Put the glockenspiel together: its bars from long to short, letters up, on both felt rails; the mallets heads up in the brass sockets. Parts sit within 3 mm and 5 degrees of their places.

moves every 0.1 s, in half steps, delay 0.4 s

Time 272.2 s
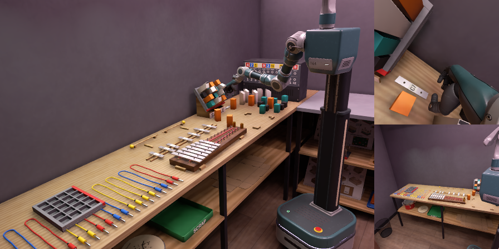C520 R574647806500600500421500562019t517523606i517570608m506543575r490540566l479539560e648609730

hold
hold
hold
R499498497
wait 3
R501504496
R500510494
R501524492
R503534492
R503542492
R501546492
R501546492
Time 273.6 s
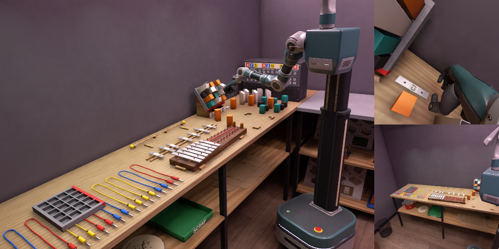C520 R574649805500600500421500561019t517523606i517570608m506543575r490540566l479539560e647609729

R502540494
R501532496
R501528496
R501522496
R501516498
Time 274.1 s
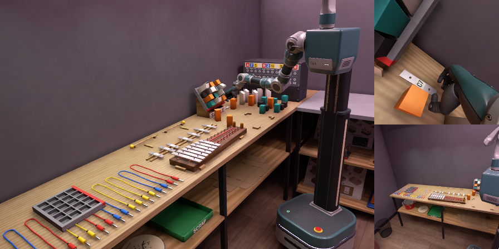C520 R574661804500600500421500561019t517523606i517570608m506543575r490540566l479539560e647611726

R501512498
R499506497
hold
hold
hold
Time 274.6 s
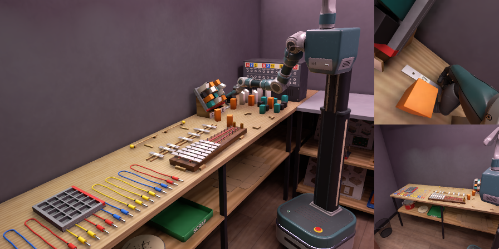C520 R574667804500600500421500562019t517523606i517570608m506543575r490540566l479539560e646611726

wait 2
Rt501505500i501495500
R500498500
Rt500504500i500495500
Rt500502500i500495500
Ri501495500
Rt500502500i501495500
Rt500499500i500499500
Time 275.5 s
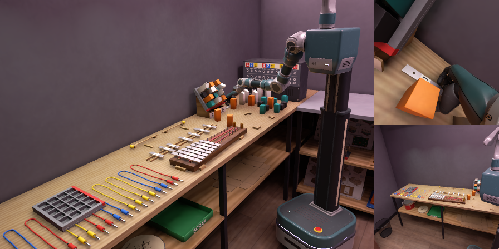C520 R574667804500600500421500561012t518528607i518566608m506543575r490540566l479539560e646611726

R498498499t500502498i500497498m500500499r500500499l500500499
R495496502t500503498m500500497r500500497l500500498
R487496512l500500497
R484496522t500505498i501494497m500500497r500500497
R482498526i501493497m500500497r500500497l501500497
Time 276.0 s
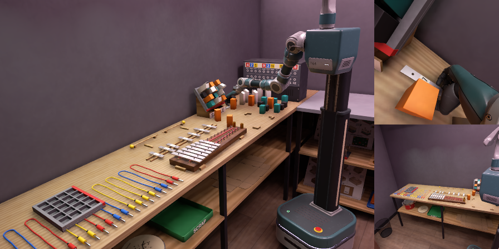C520 R574667804500600500421500562009t517528607i518561608m506543574r490540566l479539560e646611726

R486498522t500506498i501492497m500500497r500500497
R488496517
R492496512t501507496i502491496m500500497r500501497l500501498
R494500506
R497502503m500500497l500501498
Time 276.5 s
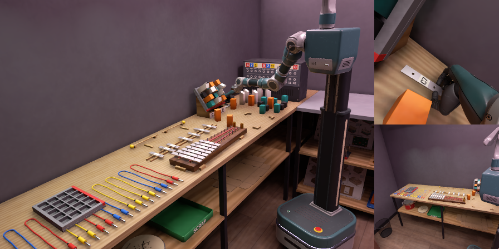C520 R570667809500600500421500561009t518530607i518562608m506543570r490540561l479539556e640606731

Rt500507496m500500497r499501498l500501498
hold
hold
Rt500504498i500495498
Rt501500500i500499500m500500501r500500501l500500501
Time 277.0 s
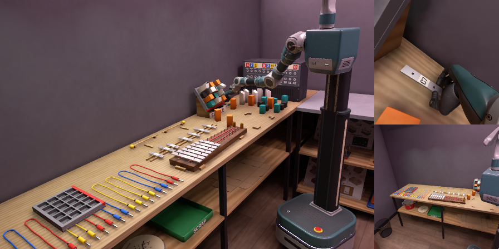C520 R568667812500600500421500561008t518530607i518562609m506543565r491541558l479540553e637604733

Rt500499500i500501500
Rt500498500i500502500
Rt500497500i500503500
Rt500497500i500503500
Rt499495500i499507500m500500504r500500502l500500502
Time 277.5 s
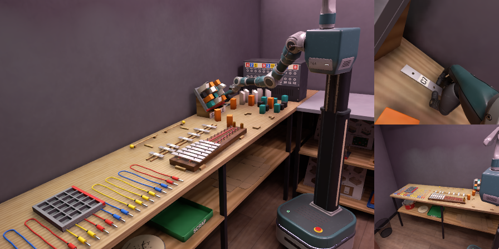C520 R568667812500600500421500561009t518529607i518562609m506543565r490541557l478541552e637604733

Rt499497499i499506499m500500506l500500503
Ri499503499m500500506r500499506l501498505
Rm500500505
Rr500499505l501499503
Rr500500502l500500502
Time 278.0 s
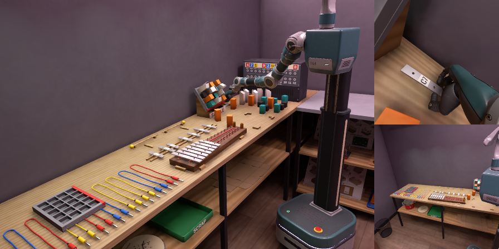C520 R568667812500600500421500562018t518524607i517570608m506543568r490541559l478541554e637604733

Rm500500501r500500502
hold
hold
R501492496
R500488494
R496488488495500502500
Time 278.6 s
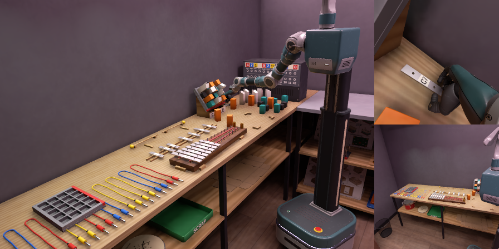C520 R568667812500600500421500562018t517524606i517570608m506543574r490540566l478539560e637604733

R492490482491500507500
R487492478488500509500
R485494476488500510500
R485496476488502510500
R487498478488502509500
R490498481491500507500
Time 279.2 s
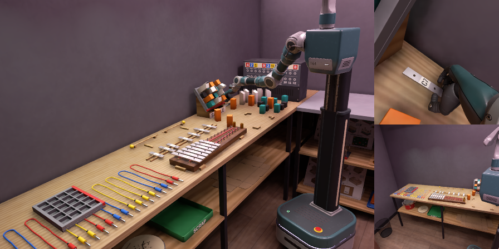C520 R567665810496600496421500562018t517524606i517570608m506543574r490540566l478539560e637605732

R491498484492500506500
R495498485494500506500
R494498487494500504500
R497498490
R498498495497500501500
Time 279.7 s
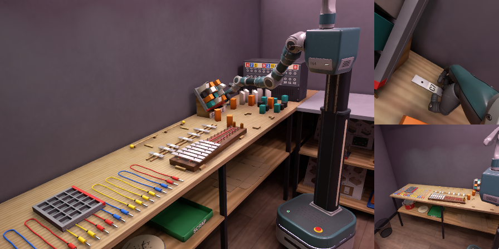C520 R563665805489598486421500562018t517524606i517570608m506543574r490540566l478539560e636605731

hold
R501498496
hold
hold
hold
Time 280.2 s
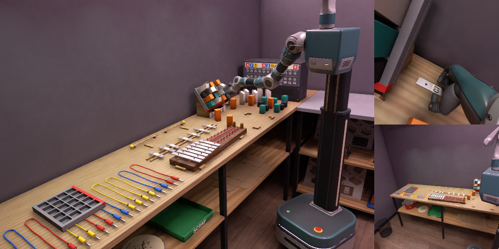C520 R562665803486597482422500562018t517524606i517570608m506543574r490540566l478539560e635605731

R503502499
R503504499502500501500
R503506499
R501508496
R501506498
R501504498
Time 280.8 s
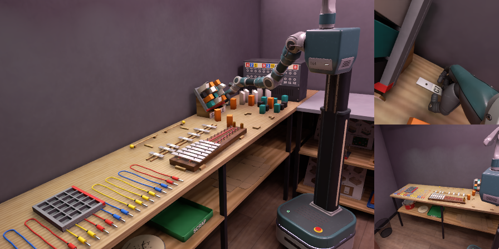C520 R562665803486597482422500562018t517524606i517570608m506543574r490540566l478539560e635605731

hold
R501498496
hold
hold
hold
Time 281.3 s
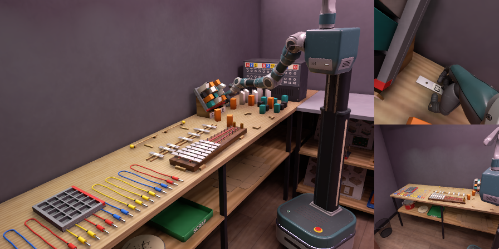C520 R562667803486598483422500562018t517524606i517570608m506543574r490540566l478539560e635605731

R501500498t500505500i501495500
hold
R499498497i500495500
Ri500495500
Rt500501500i500495500
Rt500502500i501495500
Rt500499500i500499499
